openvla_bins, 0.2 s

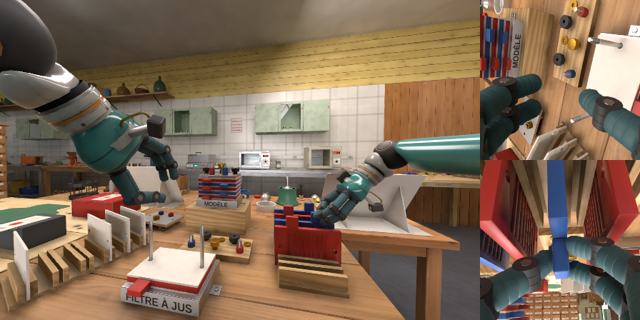R 218 153 438, -69 71 16, -19 3 -98, 5, tips 0 -11 142, 12 12 144, -12 12 144. L -144 46 300, 26 64 72, -1 75 -66, 30, tips 0 24 145, 12 -23 147, -12 -23 146. Base. Head 1 1. Camera 293, 0 -100 -3

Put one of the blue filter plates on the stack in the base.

128 121 128 128 128 128 0 128 129 127 128 128 128 128 128 128 120 109 129 104 160 119 60 128 128 128 128 128 128 128 128 128 128 128 128 128 128
